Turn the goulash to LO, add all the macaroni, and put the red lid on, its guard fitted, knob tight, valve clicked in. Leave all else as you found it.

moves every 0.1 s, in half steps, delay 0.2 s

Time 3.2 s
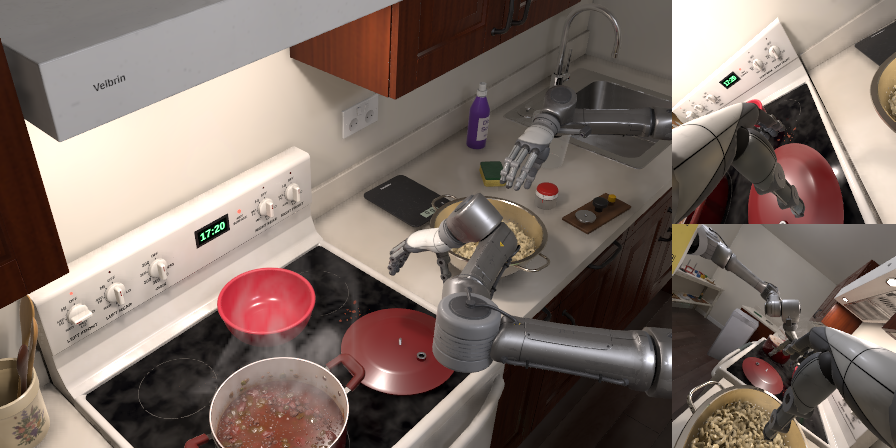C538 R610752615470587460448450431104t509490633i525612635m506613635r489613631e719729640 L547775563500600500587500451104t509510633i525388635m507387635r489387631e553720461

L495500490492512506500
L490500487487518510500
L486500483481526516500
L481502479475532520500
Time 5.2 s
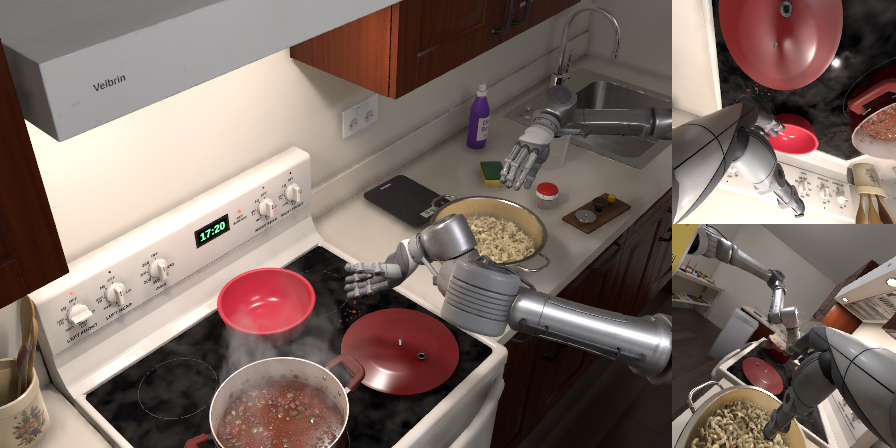C538 R610752615470587460448450431104t509490633i525612635m506613635r489613631e719729640 L505758538401505491499408462104t509510633i525388635m507387635r489387631e556696456

L479480487463524513500e503490500
L484484491471518509500e503492503
L490488494478512507500e502496504
L494492495485508505500
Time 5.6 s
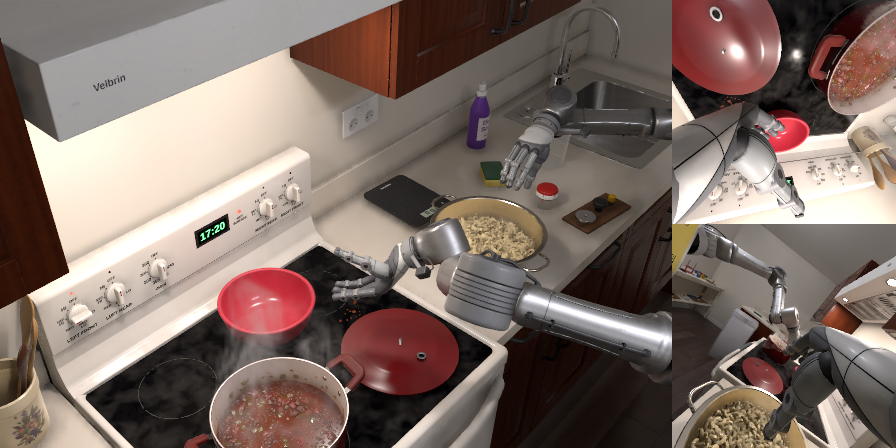C538 R610752615470587460448450431104t509490633i525612635m506613635r489613631e719729640 L499753537401494512505400492104t509510633i525388635m507387635r489387631e557692455

hold
hold
hold
hold
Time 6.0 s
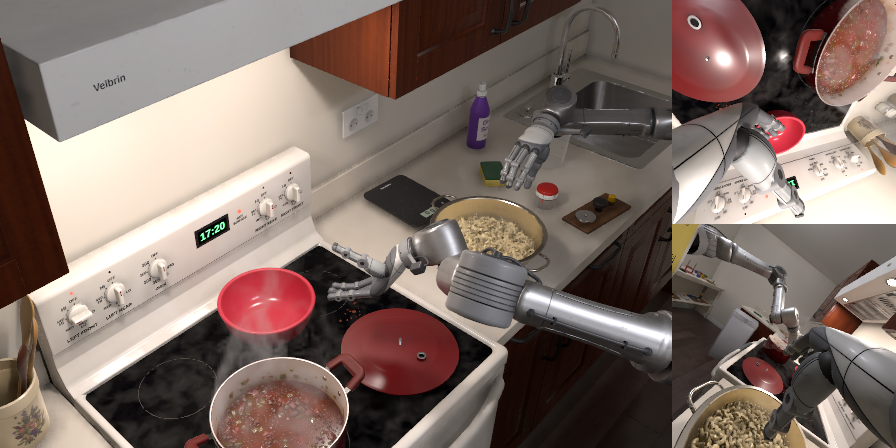C538 R610752615470587460448450431104t509490633i525612635m506613635r489613631e719729640 L499753537401493515506400497104t509510633i525388635m507387635r489387631e557691455

L501498496
L502498494
hold
hold
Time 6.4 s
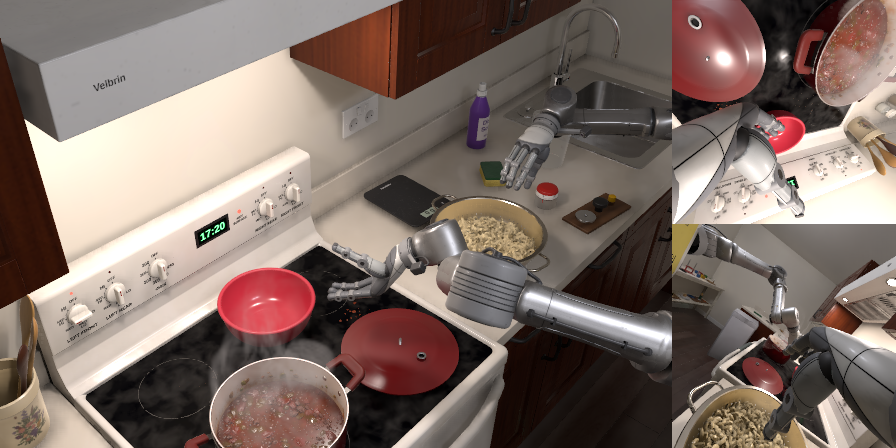C538 R610752615470587460448450431104t509490633i525612635m506613635r489613631e719729640 L499753537401493514506400497104t509510633i525388635m507387635r489387631e557691455

L501498496
B501502499
B502508498
B504515496
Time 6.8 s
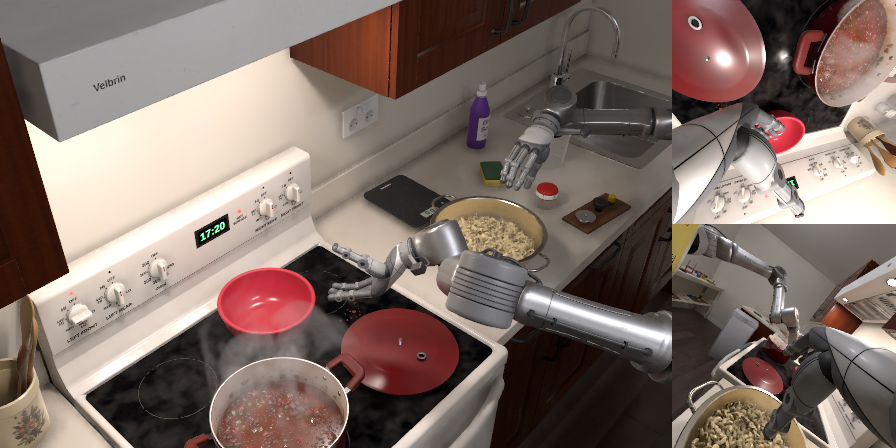C538 R610752615470587460447450431104t509490633i525612635m506613635r489613631e719729640 L499753537401493515506400497104t509510633i525388635m506387635r489387631e557691454

B507522495
B509528493
B511535491
B513541489
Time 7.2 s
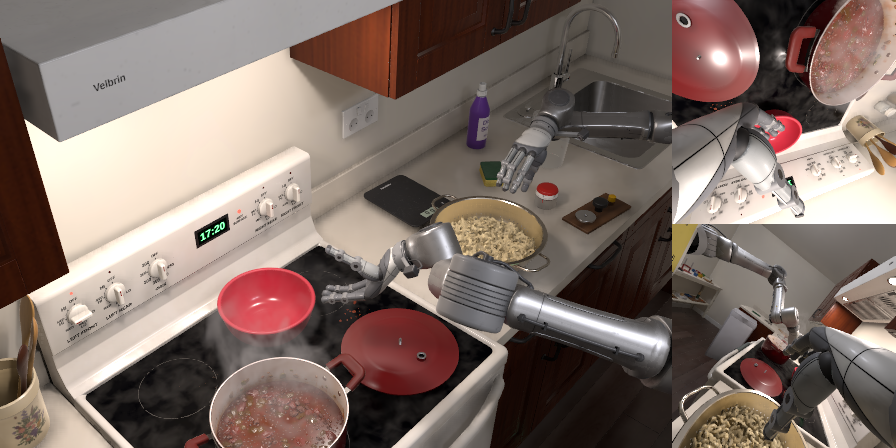C538 R604752609469587461446450432104t509490633i525612635m506613635r489613631e714729633 L492753532402494516506400497104t509510633i525388635m506387635r489387631e549691450

B514546488
B516551487
B518555486
B519559485
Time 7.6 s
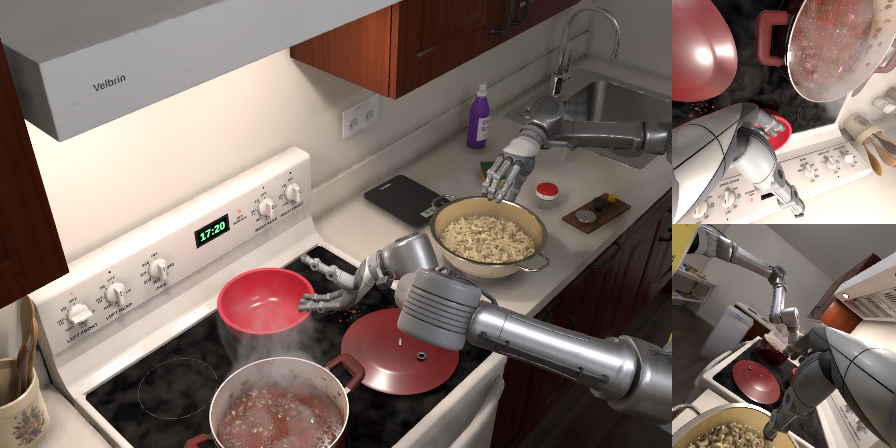C538 R593751598467587462444450434104t509490633i525612635m506613635r489613631e705729618 L478752525402493520506400496104t509510633i525388635m507387635r489387631e533691441

B519562484
B520565483
B521567483
B522568483
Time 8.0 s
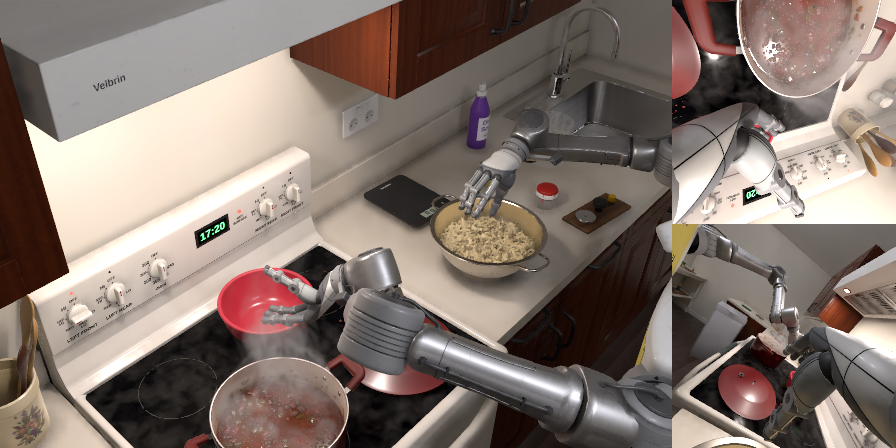C538 R579752585466587464441450437104t509490633i525612635m506613635r489613631e690729598 L461753518403493524506400496104t509510633i525388635m507387635r489387631e510691430

B522568482
B521567482
B521567483
B521565484
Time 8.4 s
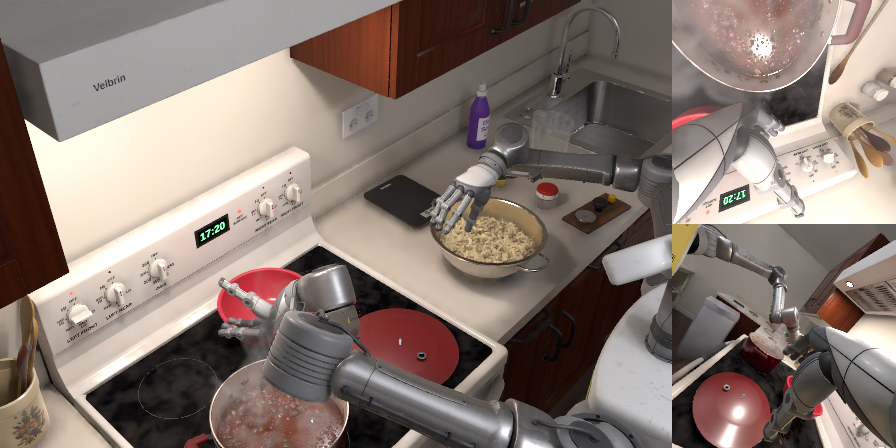C538 R559752568464587466437450440104t509490633i525612635m506613635r489613631e674729577 L437753508405494530505400496104t509510633i525388635m507387635r489387631e485691419

B520562484
B518558485
B517554486
B516549487
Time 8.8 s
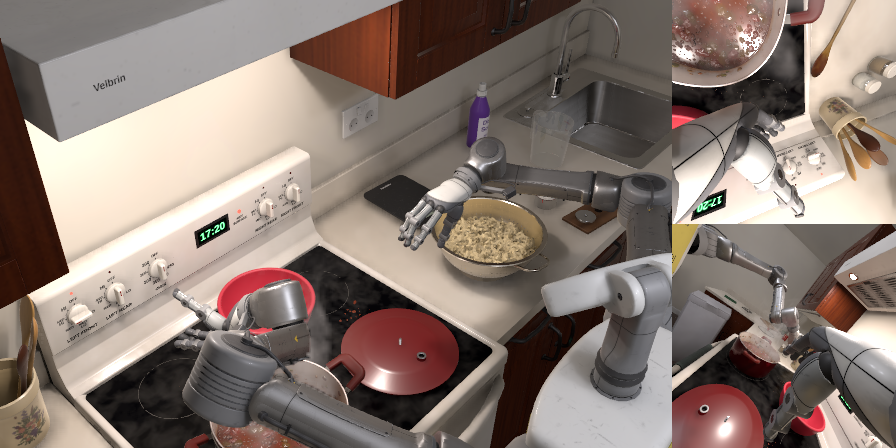C538 R543752555462587468434450443104t509490633i525612635m506613635r489613631e657729559 L418753501406494535505400495104t509510633i525388635m507387635r489387631e460691410

B514545488
B512540490
B510533491
B509527493
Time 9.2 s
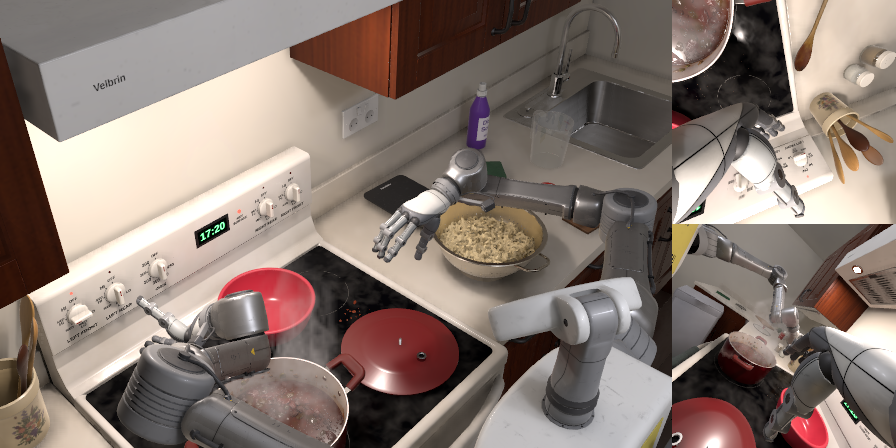C538 R532752548461587469433450446104t509490633i525612635m506613635r489613631e644729546 L406753498408494538505400495104t509510633i525388635m507387635r489387631e443691404

B507521495
B504513497
B501506498
hold
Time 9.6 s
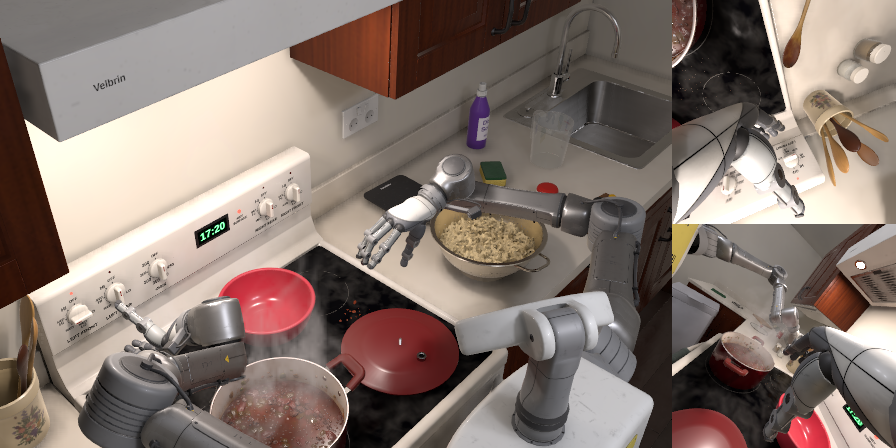C538 R525752544461587469432450447104t509490633i525612635m506613635r489613631e638729540 L398753496408494539505400495104t509510633i525388635m507387635r489387631e434691402

hold
hold
hold
hold
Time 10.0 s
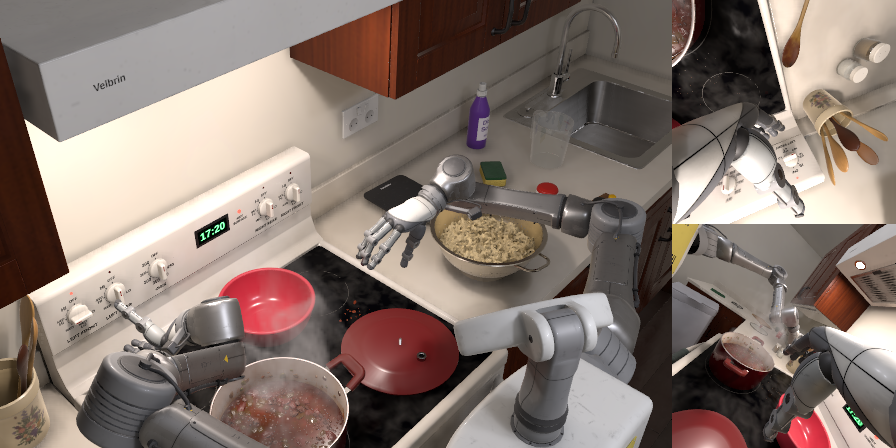C538 R527752544460587469432450447104t509490633i525612635m506613635r489613631e638729540 L399752496408493539505400495104t509510633i525388635m506387635r489387631e434691402

hold
hold
hold
L485510511t500498501i500502501m500502500r500502500
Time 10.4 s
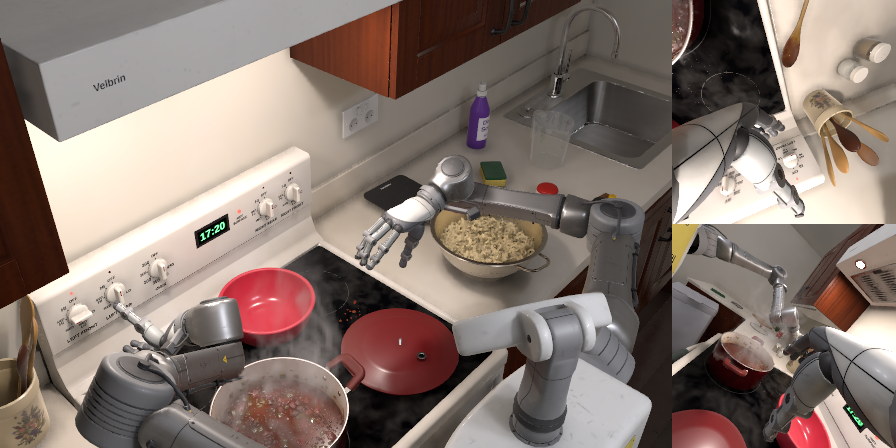C538 R526752544461587469432450447104t509490633i525612635m506613635r489613631e638729540 L399753496408493539505400495104t509510633i525388635m507387635r489387631e434691402

L468522525t501494501i500506501m500506500r500506500
L453532536t501491500i500509500m500509500r500509500
L446538541t502490500i500508499m500510500r500510500
L448538542t502490500m500511500r500510500
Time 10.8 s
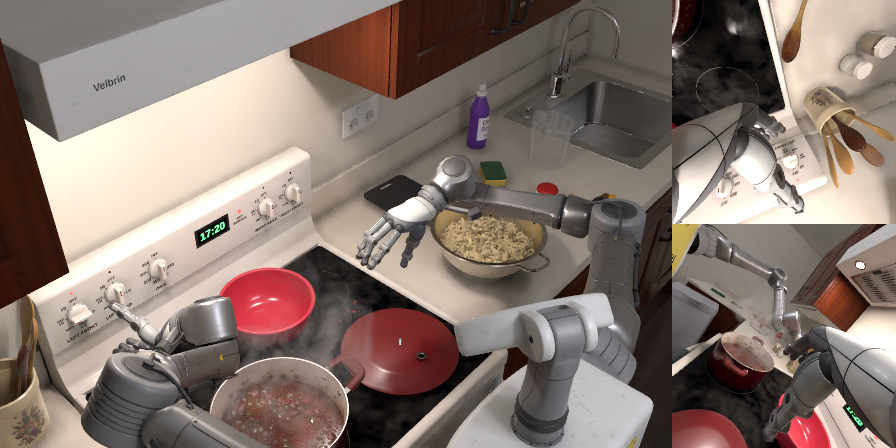C538 R526752544461587469432450447104t509490633i525612635m506613635r489613631e638729540 L391758503408493539505400495090t510502634i525397637m506395635r489395631e434696406

L455532537t502490500i500505499m500511500r500511500
L464526530t502490500i500507500m500511500r500511500
L475518520t502490500i500510500m500510500r500511500
L487510510t502490500i500511500m500510500r500510500
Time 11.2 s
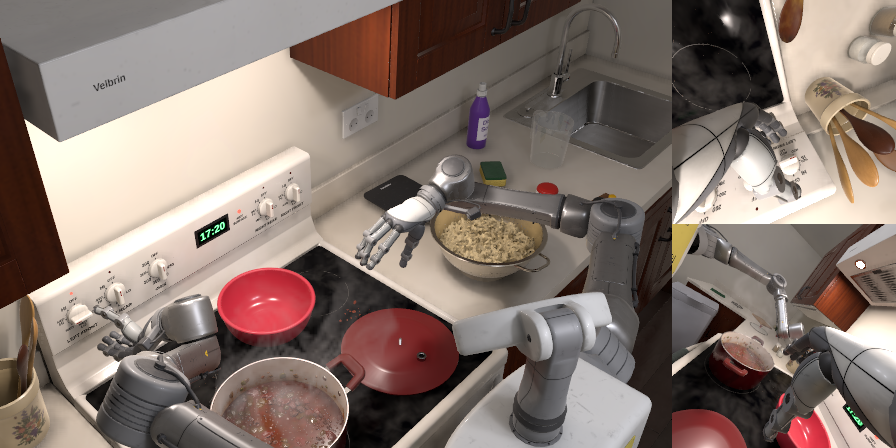C538 R526752544461587469432450447104t509490633i525612635m506613635r489613631e638729540 L382765511408493539505400495066t512489634i525405635m506409635r489409631e435705414

Lt502490500i500511500m500511500r500510500
Lt501491500i500510500m500511500r500511500
Lt501492500i500510500m500505500r500505500
Lt500498500i500505500m500504500r500504500
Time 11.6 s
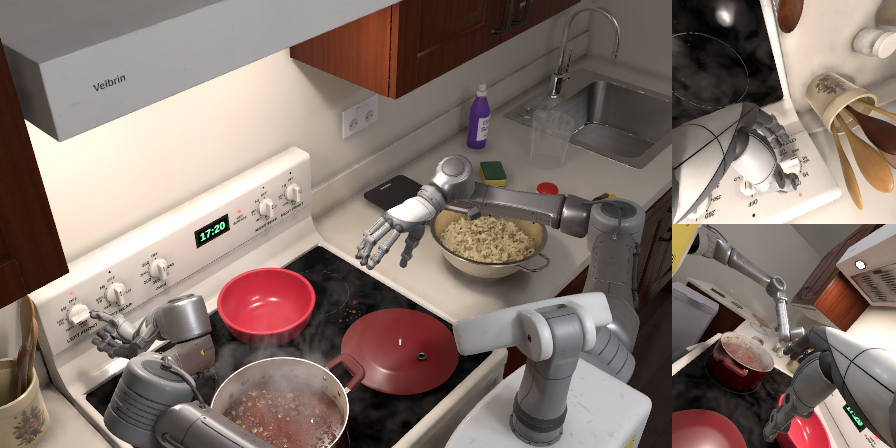C538 R526752544461587469432450447104t509490633i525612635m506613635r489613631e638729540 L381766512408493539505400495043t514479634i525417635m506421635r489420631e436707415

Lt500498500i500505500r500502500
Lt500496499
Lt501482496i499510498m500506498
L492504503t500499500i500501500m500501500
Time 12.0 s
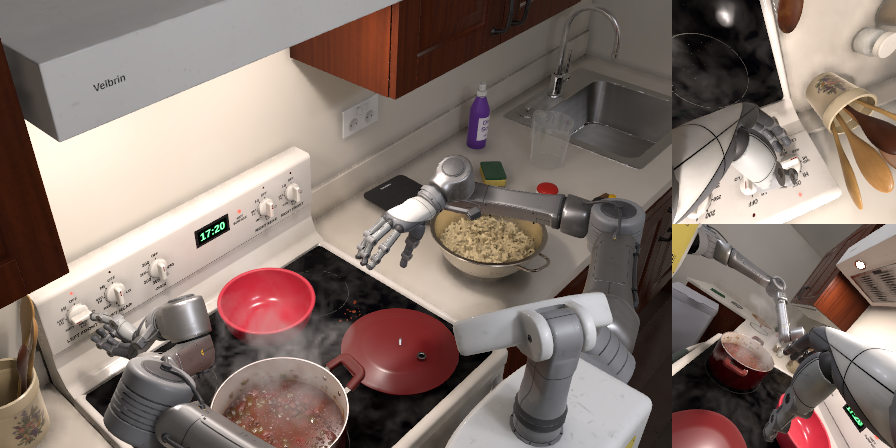C538 R526752544461587469432450447104t509490633i525612635m506613635r489613631e638729540 L381766512408493539505400495031t515473633i525425635m506425635r489425631e436707415

L479514516t500494499i500505499m500502499
L471520525t498508502i501496501m500497501
L470518529e521536540
L469512526e523534541
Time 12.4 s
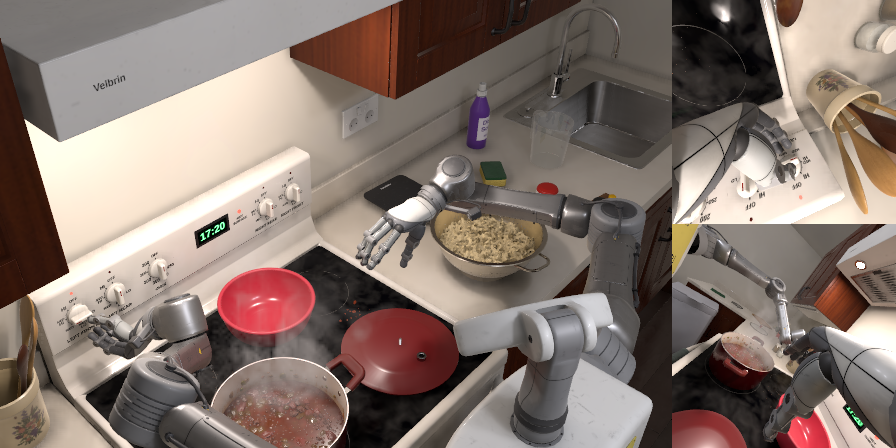C538 R526751544461587469432450447104t509490633i525612635m506613635r489613631e638729540 L377769516408494539505400495023t516467633i525429635m506427635r489425631e437712419

L471504525
L479500516
hold
hold
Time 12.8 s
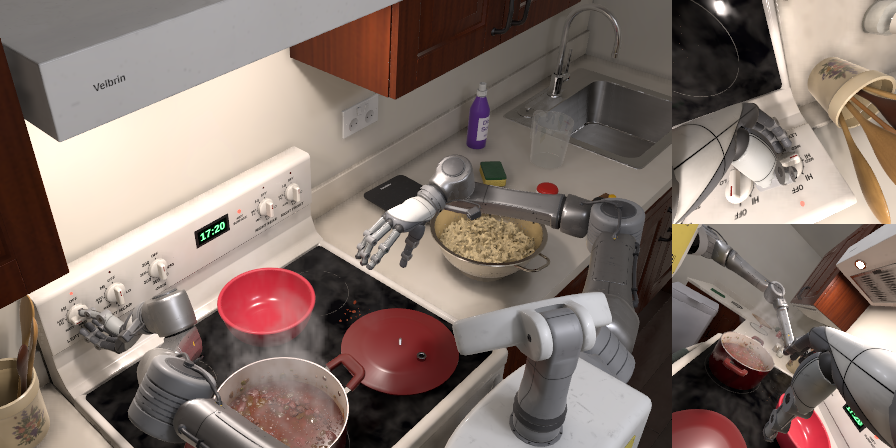C538 R526752544461587469432450447104t509490633i525612635m506613635r489613631e638729540 L370771522408493539505400495031t515473634i525426635m506425635r489425631e441717425

hold
hold
Lt500498500i500502500m500502500r500502500
Lt501495500i500505500m500505500r500505500
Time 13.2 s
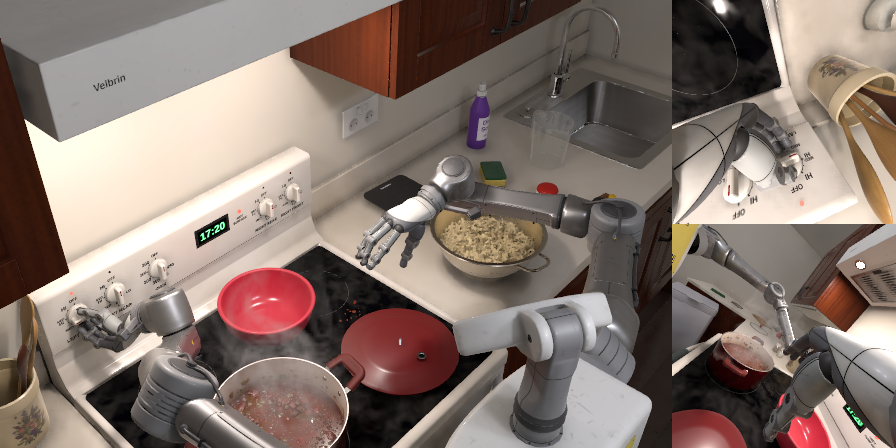C538 R526751544461587469432450447104t509490633i525612635m506613635r489613631e638729540 L370771522408493539505400495031t515473634i525426635m506425635r489425631e441717425

Lt501495500m500505500r500505500
Lt501496500i500505500m500505500r500505500
Lt501497500i500505500m500505500r500505500
Lt501497500i500505500m500505500r500505500
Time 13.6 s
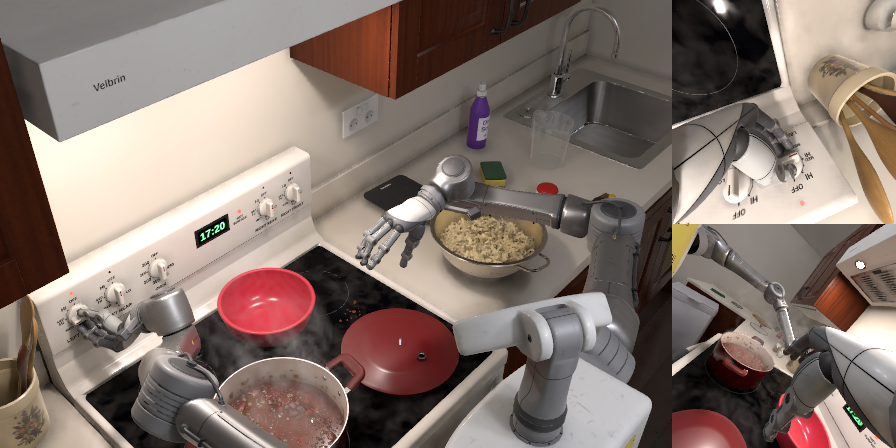C538 R526752544461587469432450447104t509490633i525612635m506613635r489613631e638729540 L370771522408493539505400495021t516468634i525431635m506431635r489430631e441717425

Lt501496500i500505500m500506500r500505500
L500496497i500505500m500506499r500505500
Lt500501500i500505500m500507499r500505500
Li500505500m500508499r500505500
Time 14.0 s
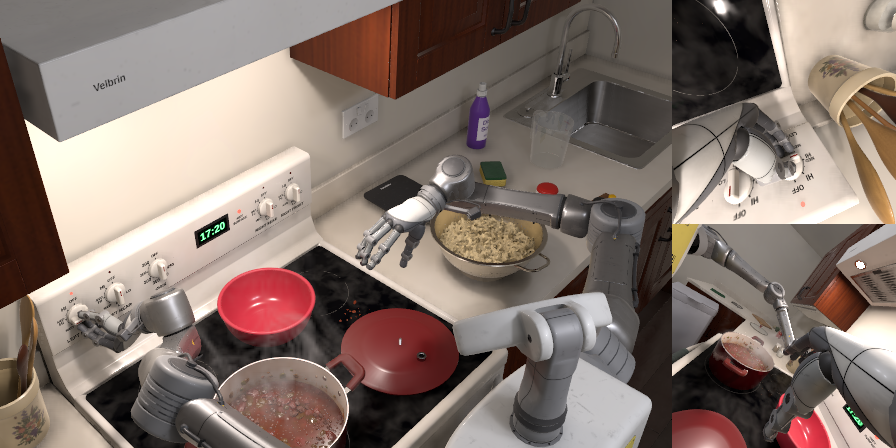C538 R526752544461587469432450447104t509490633i525612635m506613635r489613631e638729540 L370771522408494539505400495012t516465634i525438636m507435636r489437631e441717425

Li500501500m500503500r500505500
Lt502480493i498511495m500505497r500504500
Lt505462483i496520490m499509494r500506497
Lt507454474i495526486m499513492r500509496
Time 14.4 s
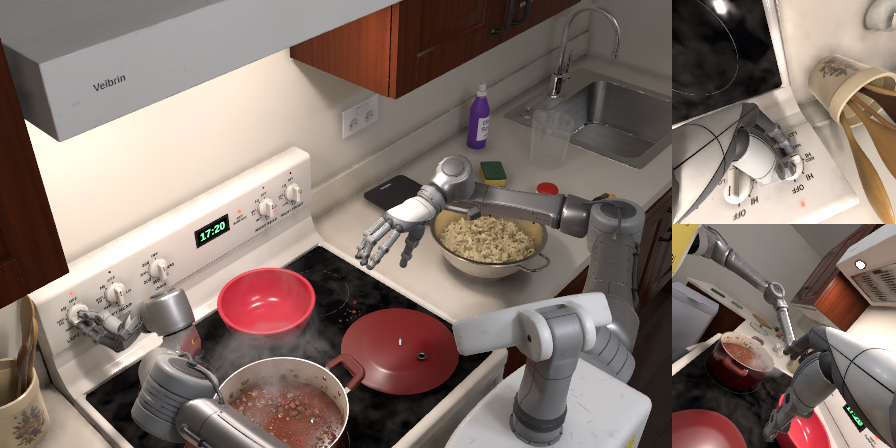C538 R526752544461587469432450447104t509490633i525612635m506613635r489613631e638729540 L370771522408494539505400495008t516464634i525441635m507440635r489441632e441717425

Lt506456475
Lt506455475i493527486m499514493r500506497
Lt506456474i495527485r501507497
Lt506456474
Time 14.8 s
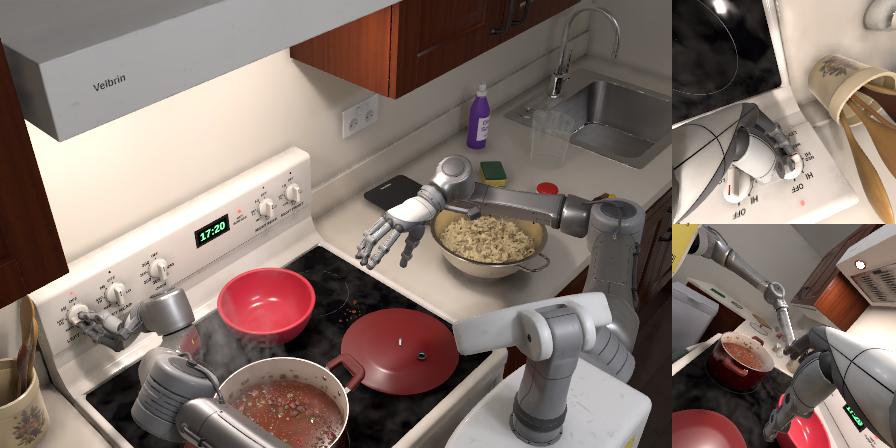C538 R526752544461587469432450447104t509490633i525612635m506613635r489613631e638729540 L370771522408494539505400495005t517461633i525441635m506440635r488443631e442717426

Lt506456474i495528485
L501498496504500498500t506456474r500507497
L501498496509500492500t505456474
L500496494516500487500t505456474
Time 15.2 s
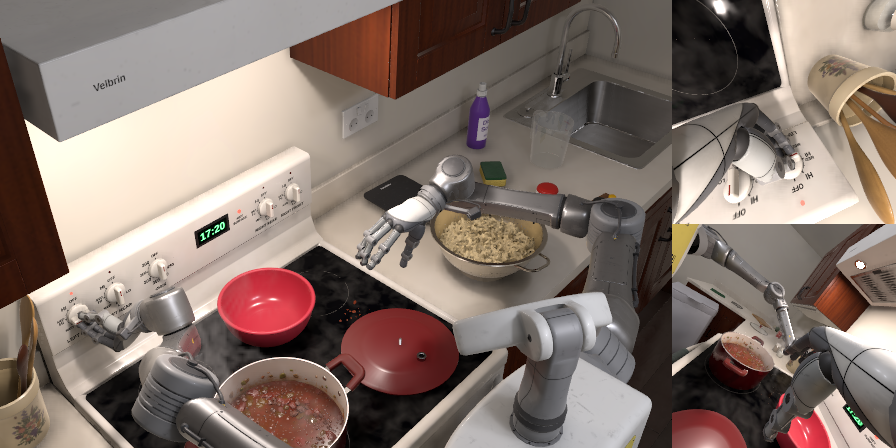C538 R526752544461587469432450447104t509490633i525612635m506613635r489613631e638729540 L370771522408494539504400494005t517461633i525441635m505440635r489442631e441717425

L500496494523500480500t505456474i495527485
L500496494526500475500t505456474
L500496494528500474500t505456474
L500496494529500475500t505456474
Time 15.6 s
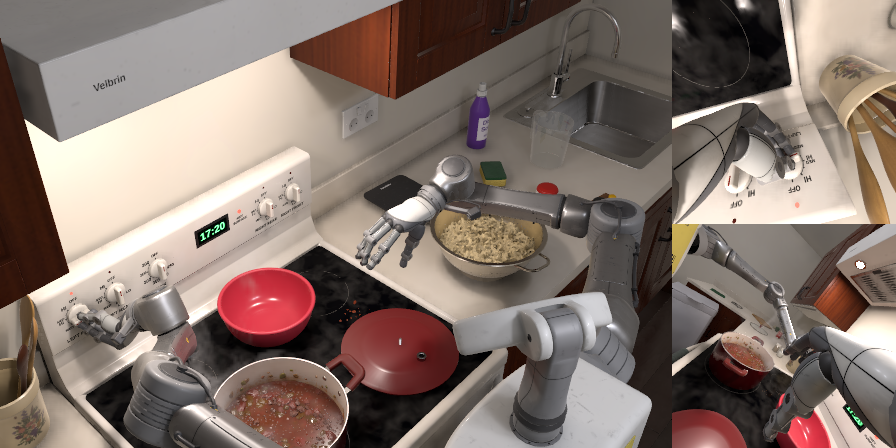C538 R526752544460587469432450447104t509490633i525612635m506613635r489613631e638729540 L370771522408503539488403478005t517461633i525441635m505440635r488442631e438716421

L500496494529500475500t505456474
L500496494528500474500t505456474
L498496493529500472500t505456474
L498496493531500474500t504456474
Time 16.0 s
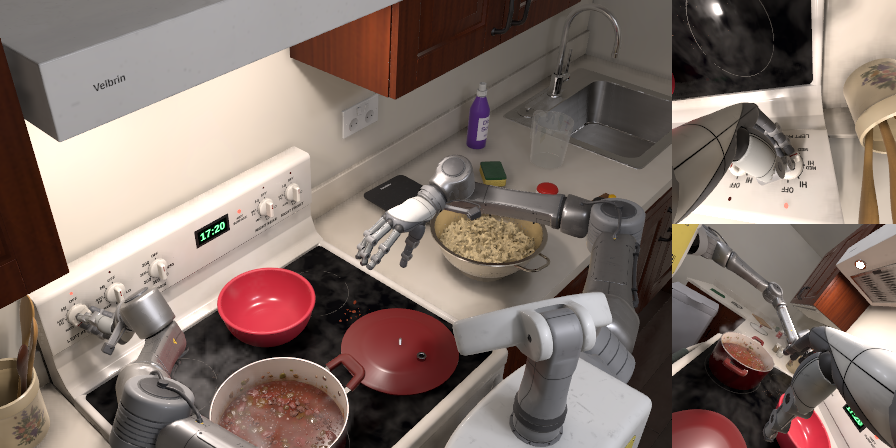C538 R526752544460587469432450447104t509490633i525612635m506613635r489613631e638729540 L370771522409513540470414460005t517461633i525441635m505440635r488442631e434717414

L498496493529500475500t504456474
L498496493528500474500t504456474
L498496493529500472500t504456474
L498496493529498472500t504456474
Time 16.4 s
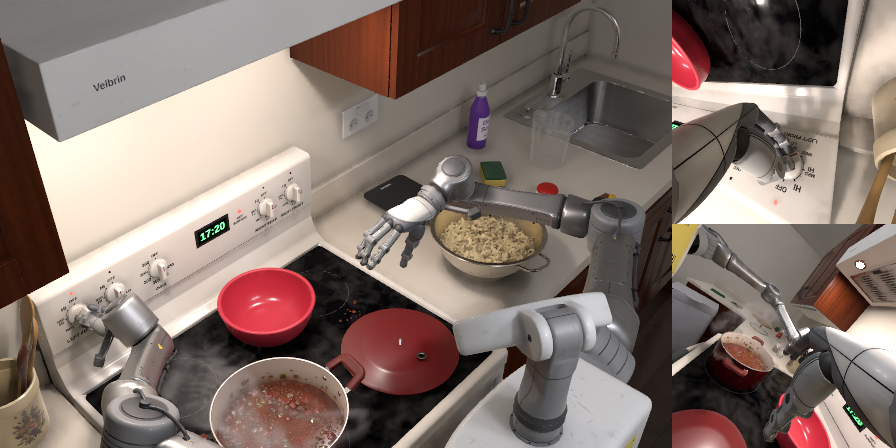C538 R526752544461587469432450447104t509490633i525612635m506613635r489613631e638729540 L370771522413522544454432444005t517461633i525441635m505440635r488442631e431720407

L497496492528498474500t504456474
L497498492529500475500t504456474
L497498492529498475500t503456475
L497498492529498472500t503456475
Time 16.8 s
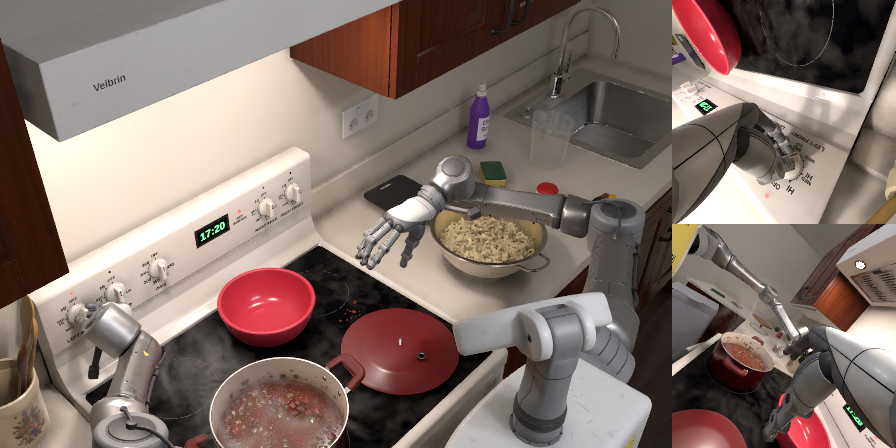C538 R526752544460587469432450447104t509490633i525612635m506613635r489613631e638729540 L370770522417528549444452433005t517461633i525441635m505440635r488442631e428724401

L497498492529498472500t503456475
L497498492528498474500t503456475
L497500492528500474500t503456475
L495500490529500472500t503456475
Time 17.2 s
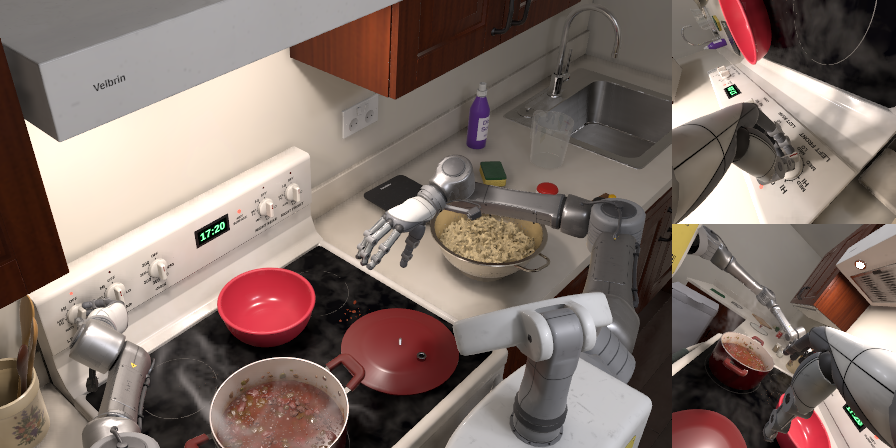C538 R526752544460587469432450447104t509490633i525612635m506613635r489613631e638729540 L371770522424534556436482425005t517461633i525441635m505440635r488442631e427729397

L495500490529498472500t503456475
L497500492528498474500t503456475
L497500492528498474500t502456475
L497502492528498474500t502456475
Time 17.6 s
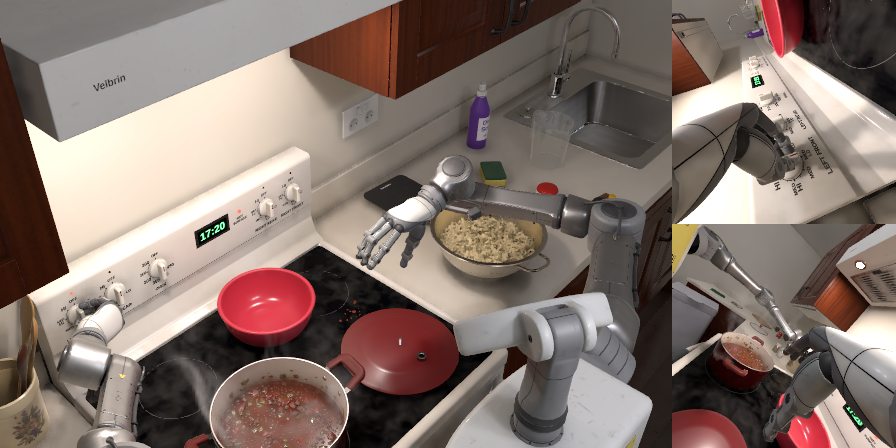C538 R526752544460587469432450447104t509490633i525612635m506613635r489613631e638729540 L370770522431536563435507424005t517461633i525441635m505440635r488442631e426730395

L497502492528498471500t502457475r501508496
L495502490528498471500t502456475
L495502490528498474500t502456475
L497504492528498474500t502457475
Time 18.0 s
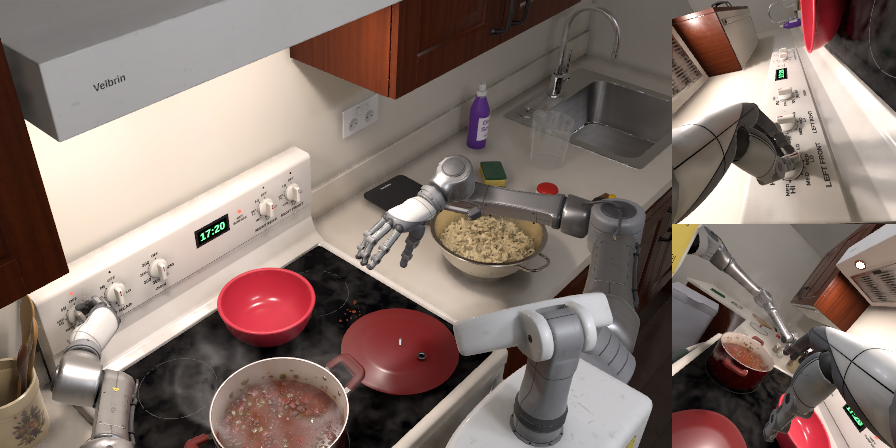C538 R526752544460587469432450447104t509490633i525612635m506613635r489613631e638729540 L370770522438536570440535429005t517461633i525441635m505440635r489442631e427734395

L497504492528498471500t502457475r500508497
L497504492528498471500t502457475
L497504492526498472500t501457475
L497504492526498472500t501457475
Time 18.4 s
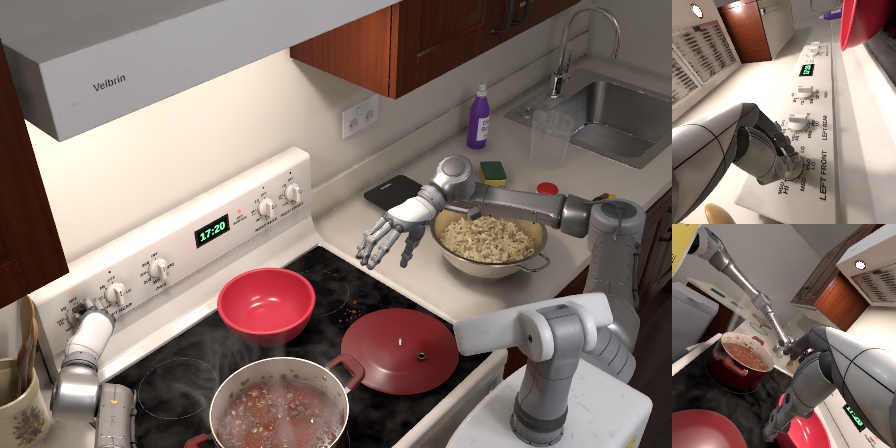C538 R526752544460587469432450447104t509490633i525612635m506613635r489613631e638729540 L370770522445532577449560438005t517461633i525441635m505440635r489442631e428741396

L497506492528498474500t501457475
L497506492529500472500t501457475
L497506492528500471500t501457475r500508496
L498506493526498472500t501457475
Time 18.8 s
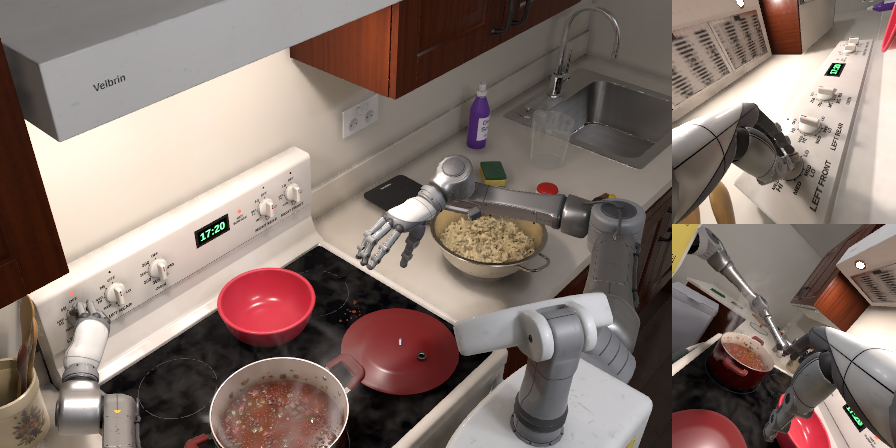C538 R526752544460587469432450447104t509490633i525612635m506613635r489613631e638729540 L370770522452525584465582455005t517461633i525441635m505440635r489442631e431748399

L498506493525498474500t501457475
L498506493522498474500t501457475
L498506493518498479500t500457475
L498506493513500485500t500457475i495526486m500516492e516512527
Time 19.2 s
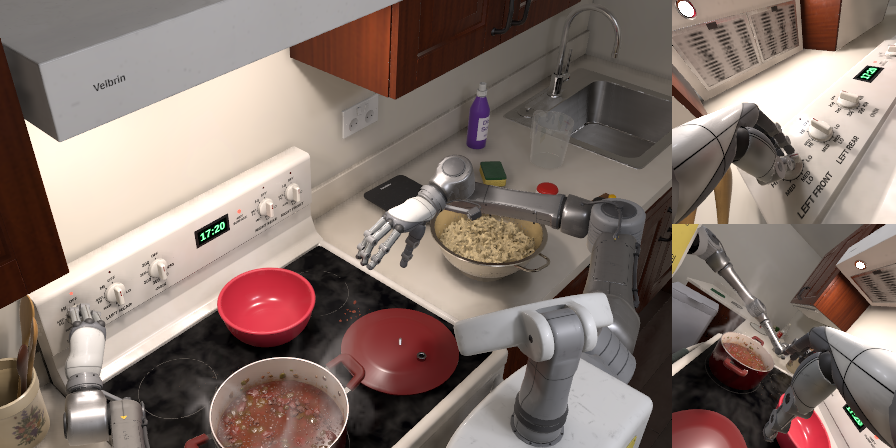C538 R526752544460587469432450447104t509490633i525612635m506613635r489613631e638729540 L370770522455518588481594471005t517461633i525442635m505438635r488439632e434754403

L498504493508500491500t500457475i495525486r501512495
Lt500457475
Lt500457475
Lt500457475m500517491
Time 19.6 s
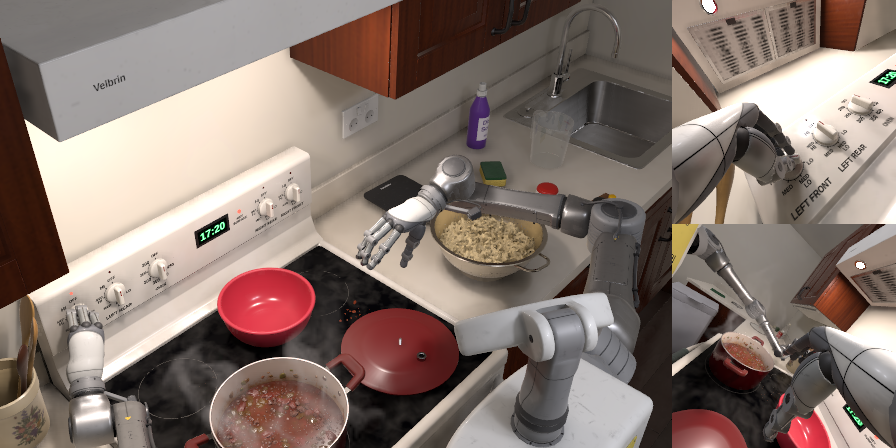C538 R526752544460587469432450447104t509490633i525612635m506613635r489613631e638729540 L370770522456515589484595475005t517461633i525442635m505438636r489439632e436755405

L501498496500500500500t500457475r500513494
Lt500457475
Lt499457476i495524487
Lt499457475m500516492
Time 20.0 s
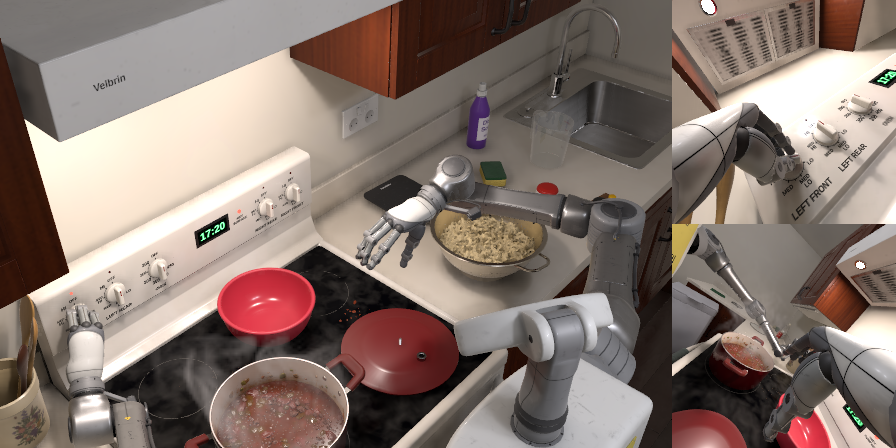C538 R526752544461587469432450447104t509490633i525612635m506613635r489613631e638729540 L370770522456515589482595475005t517461633i525443635m506438635r488439632e436755405

L504496495500500500500t499457475
Lt499457475
Lt499457475m498514493
Lt499457475
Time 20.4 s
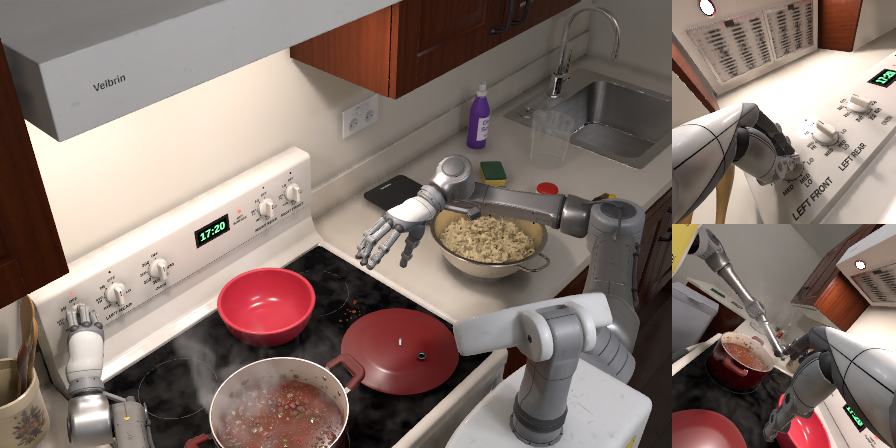C538 R526752544461587469432450447104t509490633i525612635m506613635r489613631e638729540 L370770522456515589481595474005t517461633i525443635m508439635r488440632e435755405

Lt500460480i496522489m498513494r501511495
Lt498481493i498510496m499506498r500505498
Lt500501500i501500500m500501500r499500500
Li501500500m500499500r500499500
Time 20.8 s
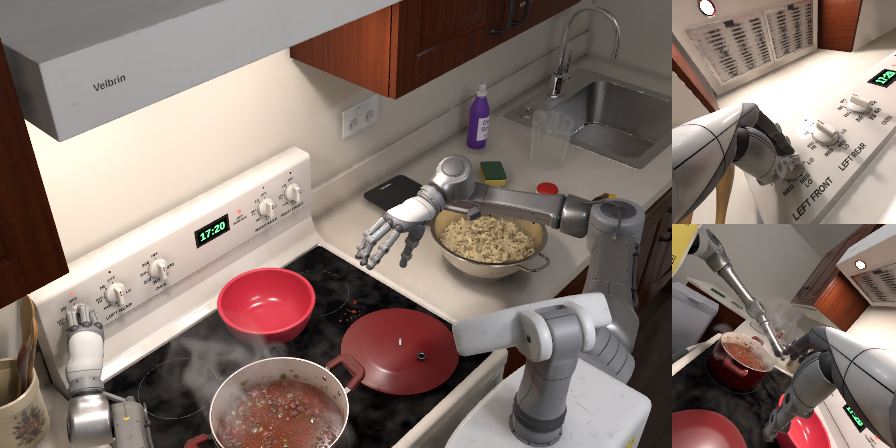C538 R526751544461587469432450447104t509490633i525612635m506613635r489613631e638729540 L370770522456515589482595474006t516462634i525442635m508438636r488440632e435755405

Li500499500
Lt500499499m500499499r500497500
Lt500500499i500498499m500498499r500497500
Lt499504499i500493499m500494499r500493500
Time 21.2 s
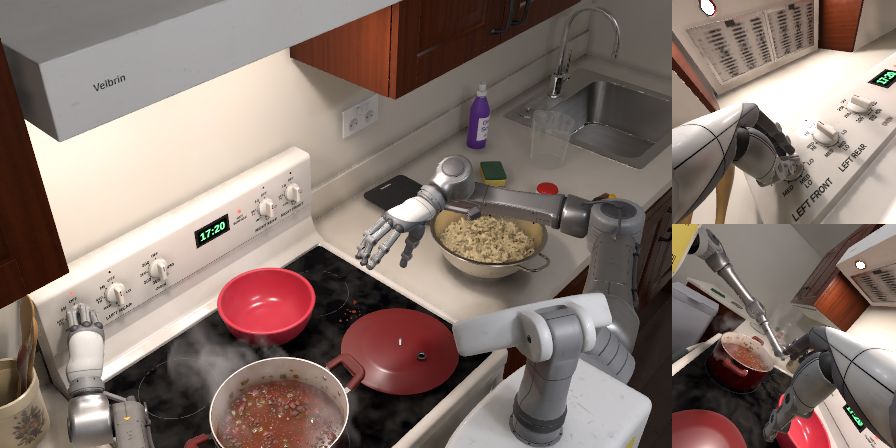C538 R526752544461587469432450447104t509490633i525612635m506613635r489613631e638729540 L370770522456515589482595475010t516465633i525441635m509437635r488438632e435755405

Lt499508500i500489500m499492500r500490500
Lt498510501i500487501m499490501r500489500
Li500490501m499492500r500491500
Lt499503501m499495500
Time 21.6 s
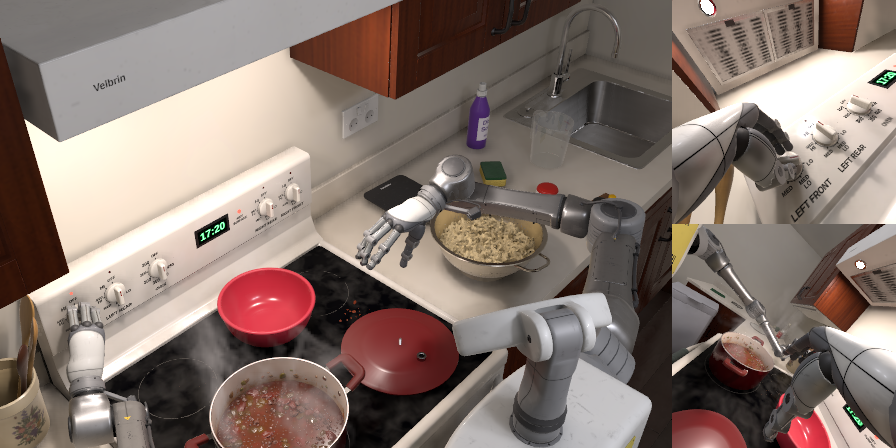C538 R526752544461587469432450447104t509490633i525612635m506613635r489613631e638729540 L370770522456515589482595475027t515472633i525430635m508428635r488428632e435755405

Lm499498500
hold
hold
Lr501500499
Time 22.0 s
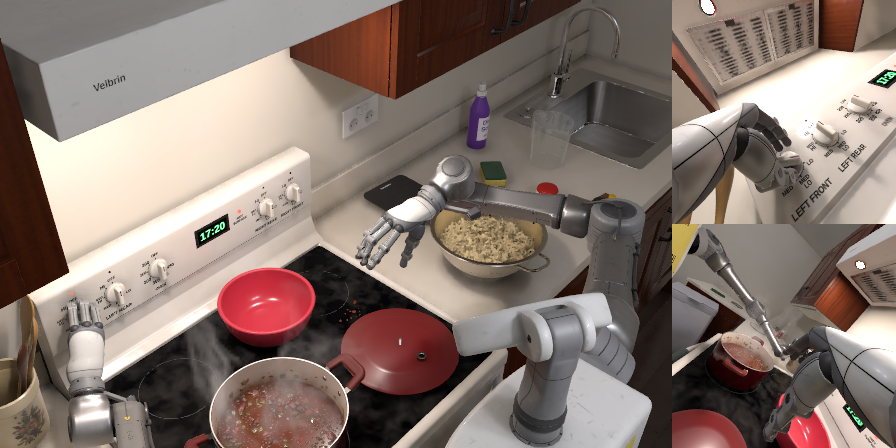C538 R526752544461587469432450447104t509490633i525612635m506613635r489613631e638729540 L370770522456515589482595475035t514475634i525424635m507423635r488423632e435755405

hold
hold
hold
L515502476501498493500i500499500
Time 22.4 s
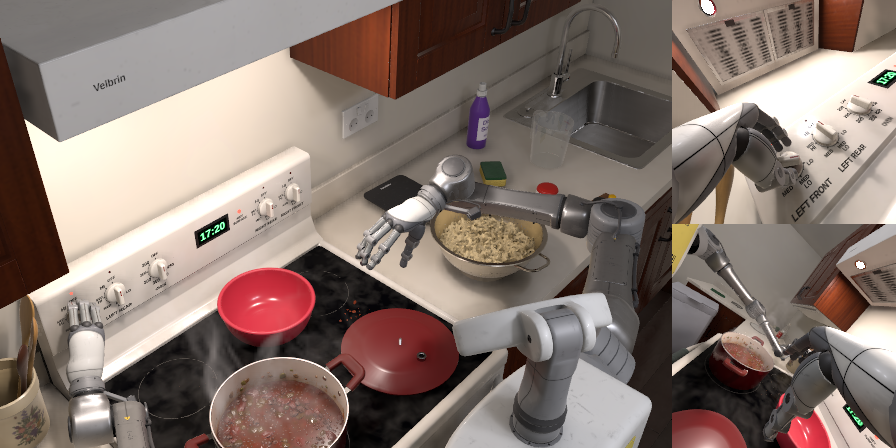C538 R526752544461587469432450447104t509490633i525612635m506613635r489613631e638729540 L370770522456515589482595475035t514475634i525424635m507423635r489423631e435755405

L530500459t499503500i500496500m500496500r500496500
L536474449497498500500t499507500i500492500m500493500r500493500
L538444453492500506500t499509500i500491500m500491500r500491500e465462415
L537422463487500510500e468442427
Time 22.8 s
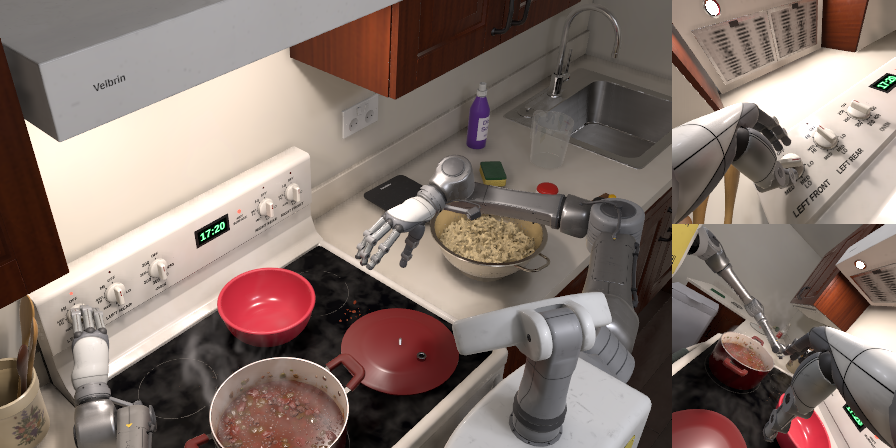C538 R526751544461587469432450447104t509490633i525612635m506613635r489613631e638729540 L376767514455518587485595473045t514480634i525418635m507418635r489418631e430754390

L531410474485500511500e474436444
L523414480487502512500e482438456
L518424482488502511500e487444465
L516438485491500508500e491450477
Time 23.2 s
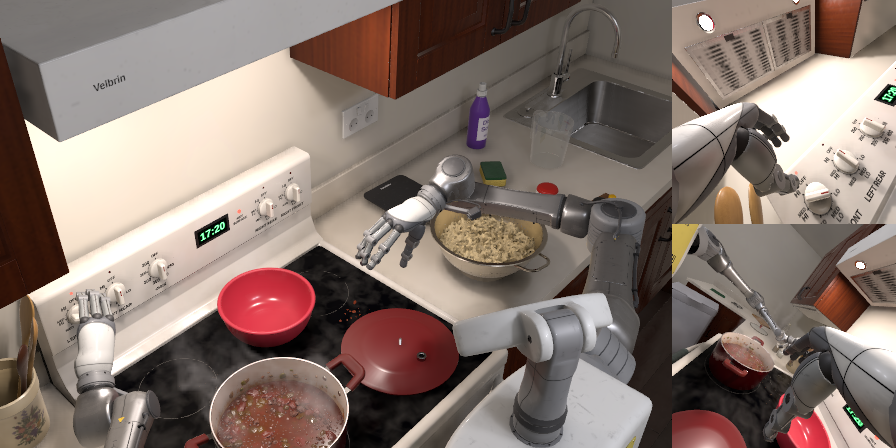C538 R526752544460587469432450447104t509490633i525612635m506613635r489613631e638729540 L381752510453522585478591465054t513484634i525414635m507414635r489413631e424741375

L513452488493500505500
L508474491
hold
hold
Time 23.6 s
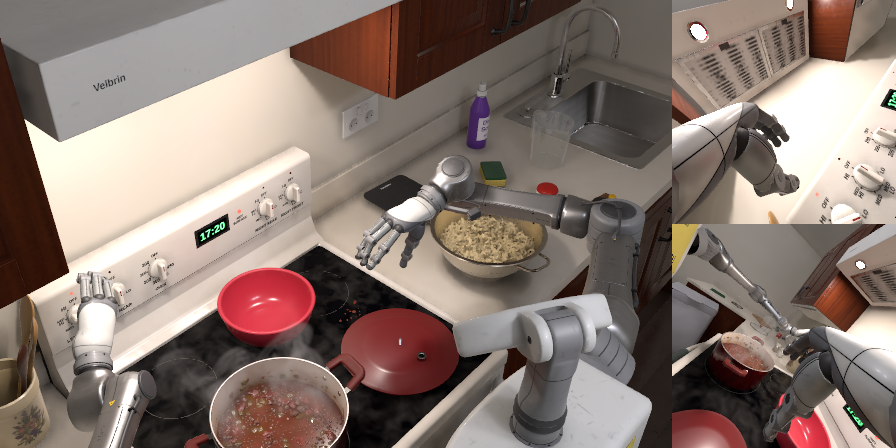C538 R526751544461587469432450447104t509490633i525612635m506613635r489613631e638729540 L384742507452524584474588460054t513484634i525414635m507414635r489413631e422732371

hold
L503498500
L512500505497504497500
L526506512491510495500e501506511
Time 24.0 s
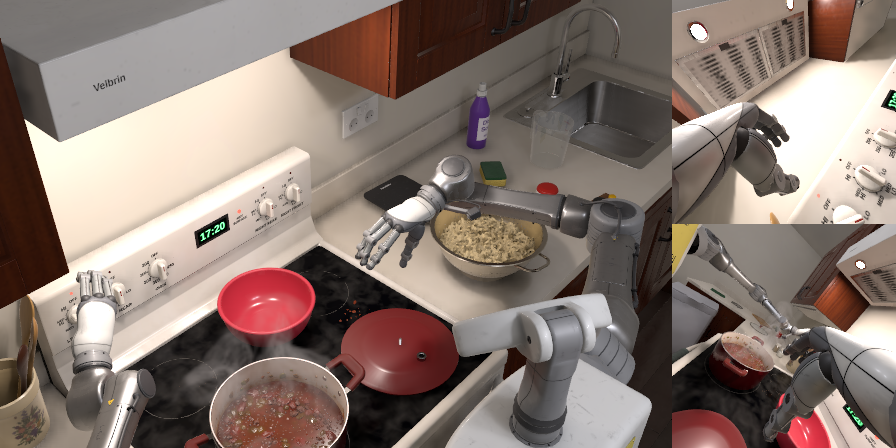C538 R526752544461587469432450447104t509490633i525612635m506613635r489613631e638729540 L384742508452525584474588460054t513484634i525414635m507414635r489413631e422732371

L543512524485516490500e501510517
L562518532479522487500e502512523
L582520533475530483500e503512518
L602520532470536482500e503514524
